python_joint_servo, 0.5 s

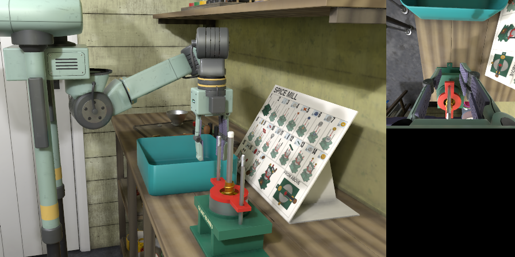R joints -9 111 73 112 -115 -97 -18, 481 -331 166, 1 -1 -100, 100 1 1, 40. Torso joints 597. Base. Camera 193 -1147 448, 28 93 -25, 96 -28 1
arm.servo_j([-0.156, 1.936, 1.272, 1.960, -2.015, -1.686, -0.322])
arm.gripper.move(0.040)
torso.move(0.597)
base.move(0.000, 0.000, 0.000)

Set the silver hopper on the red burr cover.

arm.servo_j([-0.523, 1.841, 1.130, 2.190, -2.052, -1.751, -0.208])
arm.gripper.move(0.102)
